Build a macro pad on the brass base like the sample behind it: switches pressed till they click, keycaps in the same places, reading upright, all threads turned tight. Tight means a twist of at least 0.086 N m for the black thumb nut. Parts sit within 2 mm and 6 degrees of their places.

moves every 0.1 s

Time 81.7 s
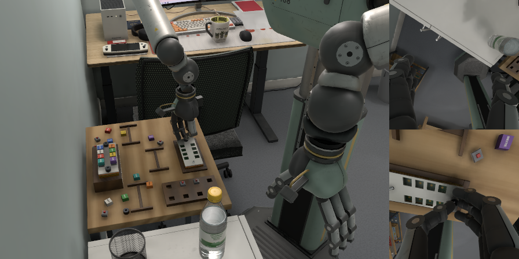C537 R495696497500600500459500591003t500493641i523506644m500513646r477506643e456587550 L551637364500600501434500575126t500576645i523426647m500426647r477426647e616528366

R501501502500557501500t500504499m500492497
R501501502500556501500t500505499r500500501
R501502502500557500500m500494498e502505502
R501502502500556500500t500504499
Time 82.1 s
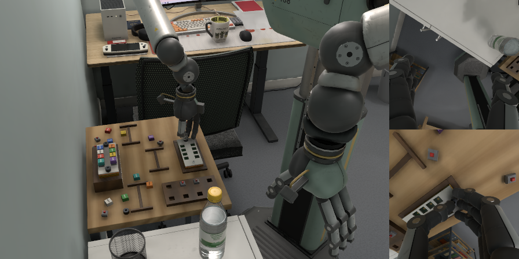C537 R495696497500600500541500591002t500492642i523506644m500512646r477506644e458589552 L551637364500600501434500575126t500576645i523426647m500426647r477426647e616528366

R502502502500557500500t500502500i500501501m500495499r500501501
R502502502500557500500t500499501i500503501m500497500r500502501
R502502502500557500500e502505501
R502502502500558500500t500499501i500502501r500502501
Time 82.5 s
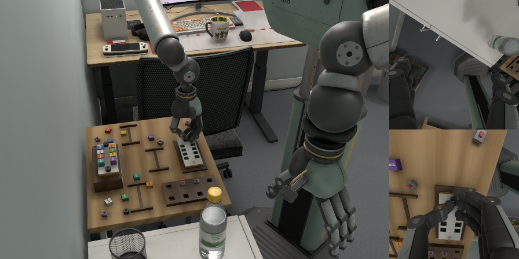C537 R495696497499600500596501529003t500491642i523508645m500512647r477508645e459592554 L551637364500600501434500575126t500576645i523426647m500426647r477426647e616528366

R501502501500558499500t500498502m500498500
R501502501500557499500i500501501m500499500r500502501
R501502502500556500500t500497502m500498500e502505500
R501503502500557500500m500498499
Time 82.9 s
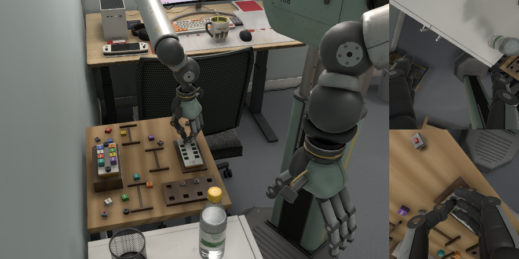C537 R495695497499600500585500447003t500491643i523509646m500512647r477509646e460594555 L551637364500600501434500575126t500576645i523426647m500426647r477426647e616528366

R501503502500557500500
R501503502500557499500
R501503502500557499500t500496502e502504501
R501503502500557500500
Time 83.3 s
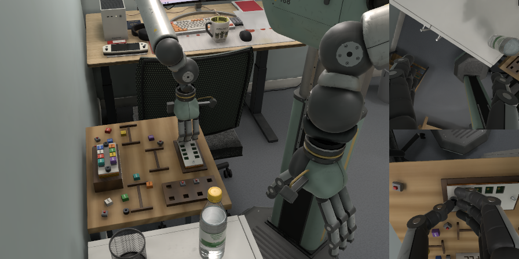C537 R495695497500600500516500401003t500491643i523510646m500512647r477509646e461595556 L551637364500600501434500575126t500576645i523426647m500426647r477426647e616528366

R502503502500557500500
R502503502500557500500
R502503502500556500500e502504502
R502502502500550500500
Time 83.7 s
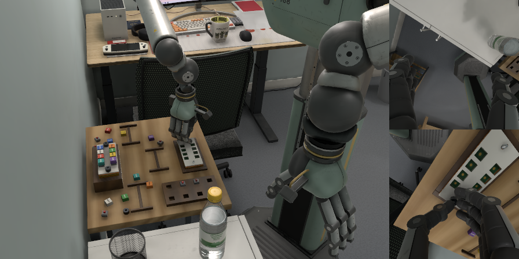C537 R495695497500600500438500421003t500491643i523510646m500512647r477509646e462597557 L551637364500600501434500575126t500576645i523426647m500426647r477426647e616528366

R502502502500541499500
R502503502500524499500
R502502501500508500500
hold
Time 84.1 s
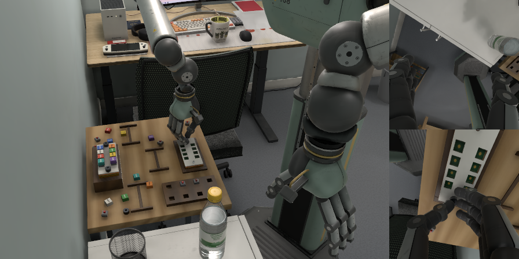C537 R495695497500600500418500443003t500491643i523510646m500512647r477509646e462598558 L551637364500600501434500575126t500576645i523426647m500426647r477426647e616528366

hold
R502502501500498500500i500501500
R502502501500497500500t500494502i500503500m500500499r500503500
R502503501500495500500t500491502i500506500m500504500r500506500
